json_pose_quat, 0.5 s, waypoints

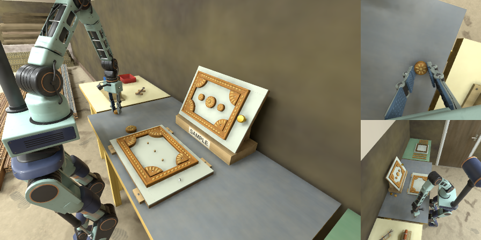R 352 263 14, 1 0 -100, -50 86 0, 34. Base. Camera 69 -837 558, 50 71 -49, 83 -56 4
{"arm": {"position": [0.352, 0.263, 0.014], "rotation": [0.003, -0.261, 0.965, 0.000], "gripper": 0.034}, "base": [0.000, 0.000, 0.000]}

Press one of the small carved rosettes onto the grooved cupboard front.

{"arm": {"position": [0.354, 0.196, 0.069], "rotation": [0.000, -0.140, 0.990, -0.002], "gripper": 0.025}}
